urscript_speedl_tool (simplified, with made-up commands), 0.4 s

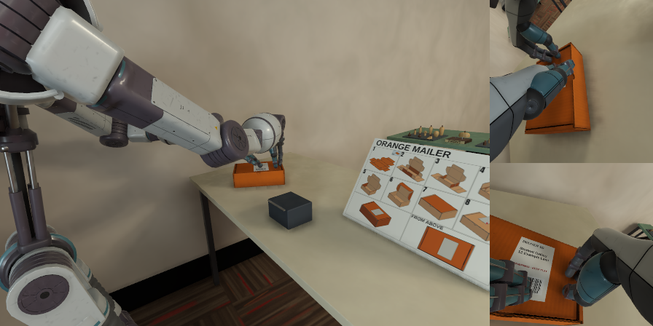R 128 387 1216, -1 100 0, 29 0 96, 15, tips 21 39 153, 29 73 153, 6 76 154. L -74 384 1154, -18 98 9, -93 -14 -34, 32, tips 73 -128 92, 38 -177 120, 21 -183 132. Base. Camera 481, -3 29 96, 100 9 0

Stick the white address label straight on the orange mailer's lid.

right: speedl(in_tool([0.000, 0.000, 0.000, 0.00, 0.00, 0.00]), a=5)
right: rq_move(217)
right: set_thumb([0.000, 0.000, 0.000])
right: set_index([0.000, 0.000, 0.000])
right: set_middle([0.000, 0.000, 0.000])
left: speedl(in_tool([-0.031, -0.071, 0.033, 0.08, -0.24, 0.36]), a=5)
left: rq_move(180)
left: set_thumb([0.000, 0.000, 0.000])
left: set_index([0.002, 0.003, 0.002])
left: set_middle([-0.037, -0.018, -0.016])
set_base([0.000, 0.000, 0.000])
